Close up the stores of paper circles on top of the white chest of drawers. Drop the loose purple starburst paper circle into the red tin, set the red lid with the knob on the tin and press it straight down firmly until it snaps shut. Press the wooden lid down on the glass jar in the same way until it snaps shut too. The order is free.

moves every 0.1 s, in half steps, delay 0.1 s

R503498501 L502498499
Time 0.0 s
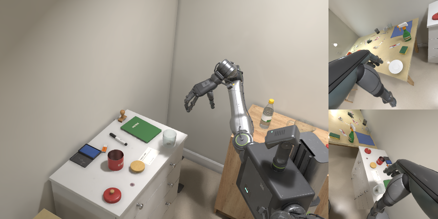C537 R564798649500600500403500475114t518487647i525624648m505625649r485625645l467623622e617791722 L582819443500600500597500525114t518513647i525376648m505376649r485375645l467377622e691765429

Lm500502500
Li498500500m500523498r500512501l500503501
Li495500500m500552482r500549492l502526508
Li494500499m502564454r502570465l507563495
Li495500499m503547449r503560437l509572462
Lm502520464r503528444l506547446
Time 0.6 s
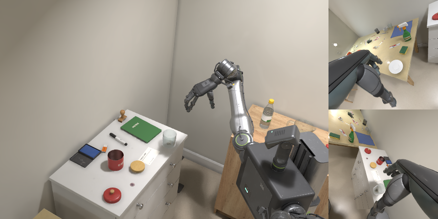C537 R564798649500600500403500475114t518487647i525624648m505625649r485625645l467623622e617791722 L582819442500600500597500525085t518513647i519377648m506444608r487447610l473441617e691765429

Ll502514457
L503500501m500501492l499498481
Lm500500494r500500498l500498494
Ll501499497
Ll501500498
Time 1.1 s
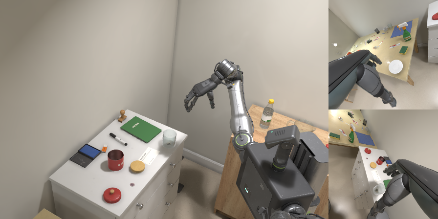C537 R564798649500600500403500475114t518487647i525624648m505625649r485625645l467623622e617791722 L582819443500600500597500525083t518513647i518376647m507448589r488452579l475453572e691765429

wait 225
R502496499e498498501 L502496499
R502492499e498492501 L502490499
R502484499e498486501 L502482499e500486500
R503476501e500478500 L504476500e500478500
R504468500e500468500 L504468500e500470500
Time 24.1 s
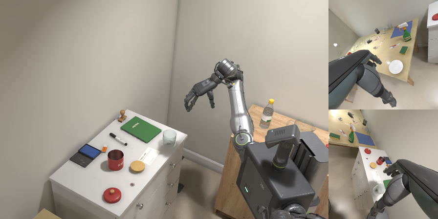C537 R564796649500600500403500475114t518487647i525624648m505625649r485625645l467623622e617788722 L582818443500600500597500525083t518513647i518376647m507448588r488453579l475453571e691762429

R504460500e500460500 L503460501e500460500
R502452499e504450499 L502452499e498452501
R502446499e514442497 L502446499e499446503
R502438499e533430491 L502440499e500444506
R504438500e533430491 L503438501e501442508
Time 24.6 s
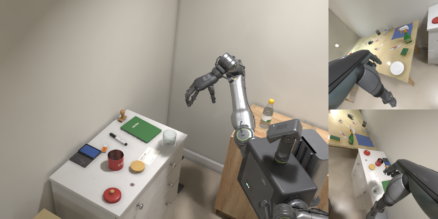C537 R564787649500600500403500475114t518487647i525624648m505625649r485625645l467623622e620777721 L582808443500600500597500525083t518513647i518376647m507448588r488453579l475453571e692752430

R504440500e523436493 L504442500e500444506
R502446499e506446498 L503448501e501448502
R500448500e504446499 L502448499e500448500
R500450500e494452502 L500450500e499450498
R503450501e494454502 L502450499e499450498
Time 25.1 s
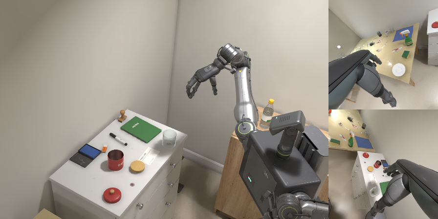C537 R564774649500600500403500475114t518487647i525624648m505625649r485625645l467623622e624763720 L582795442500600500597500525083t518513647i518376647m507448588r488453579l475453571e692740431

R504448500e500450500 L504448500e500450500
R504450500e500450500 L504450500e500452500
R504448499e506446498 L503448501e501450502
R502450499e498450501 L503450501e500450500
R502450499e494452502 L502450499e499450498
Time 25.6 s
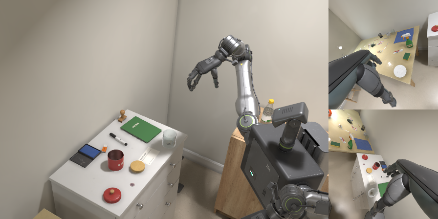C537 R565763649500600500403500475114t518487647i525624648m505625649r485625645l467623622e624752720 L582784443500600500597500525083t518513647i518376647m507448588r488453579l475453571e692729431

R503448501e496450501 L502448499e500448500
R503448501e498450501 L502448499e500448500
R503448501e498450501 L503450501e500450500
R504448500e504446499 L504448500e500448500
R502448499e504448499 L503448501e500448500
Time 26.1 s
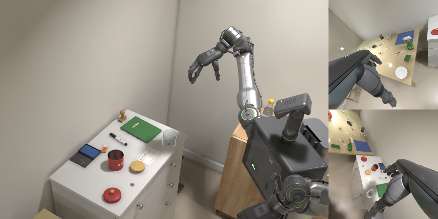C537 R564751649500600500403500475114t518487647i525624648m505625649r485625645l467623622e623741720 L582773443500600500597500525083t518513647i518376647m507448588r488453579l475453571e692718430

R502448499e500450500 L502448499e500448500
R502450499e493454503 L502450499e499450498
R503448501e500450500 L502448499e500448500
R503448501e502450499 L503448501e501450502
R504450500e502450499 L504448500e500450500
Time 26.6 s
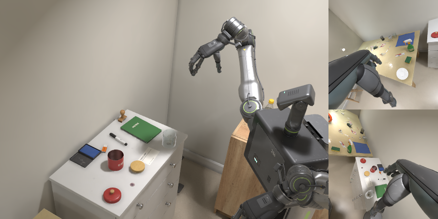C537 R564740649500600500403500475114t518487647i525624648m505625649r485625645l467623622e623730720 L582761442500600500597500525083t518513647i518376647m507448588r488453579l475453571e692706431

R504452500e494454502 L504450500e499452498
R504450499e502450499 L503450501e500450500
R502450499e498452501 L502452499e498450501
R503448501e502448499 L502450499e498448501
R503448501e500450500 L504448500e500450500
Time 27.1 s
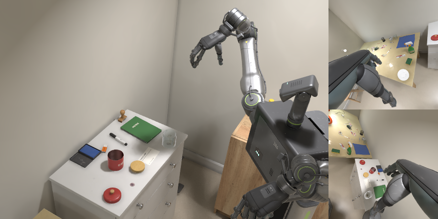C537 R564729649500600500403500475114t518487647i525624648m505625649r485625645l467623622e623719721 L582750443500600500597500525083t518513647i518376647m507448588r488453579l475453571e692695430

R503448501e502448499 L503448501e500450500
R504450500e500450500 L503448501e500450500
R504450500e498452501 L502450499e498450501
R504450499e500450500 L502450499e500450500
R502450499e498450501 L503450501e500450500
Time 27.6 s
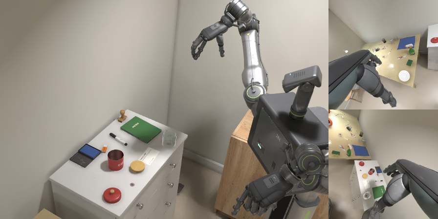C537 R565718649500600500403500475114t518487647i525624648m505625649r485625645l467623622e623708720 L582739443500600500597500525083t518513647i518376647m507448588r488453579l475453571e692684431

R503448501e502448499 L504448500e500450500
R503450501e496454501 L504450500e500452500
R504450500e500452500 L504450499e500452500
R504452500e494454502 L503452501e499452498
R503454501e488458503 L502454499e499452498
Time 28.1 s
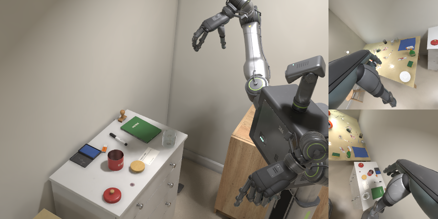C537 R564707649500600500403500475114t518487647i525624648m505625649r485625645l467623622e623697721 L582728443500600500597500525083t518513647i518376647m507448588r488453579l475453571e692673430

R502458499e474466506 L503458501e498454494
R502464499e459478510 L503464501e497460493
R502472499e471482507 L503472501e498470494
R503480501e486486503 L502480499e499480498
Re500490500
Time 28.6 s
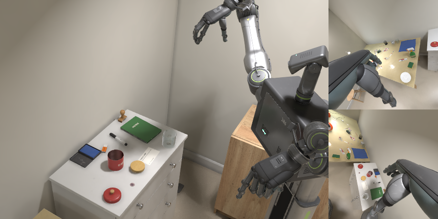C537 R564699648499600500403499475114t518487647i525624648m505625649r485625645l467623622e617691722 L582720443500600500597500525083t518513647i518376647m507448588r488453579l475453571e691665429

hold
hold
hold
hold
hold
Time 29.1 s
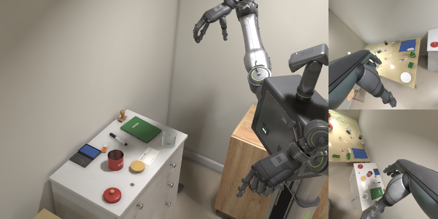C537 R564698649500600500403500475114t518487647i525624648m505625649r485625645l467623622e617691722 L582720443500600500597500525083t518513647i518376647m507448588r488453579l475453571e691665429

hold
hold
hold
hold
L504498500
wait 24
R500500500
R496500501
R492500501
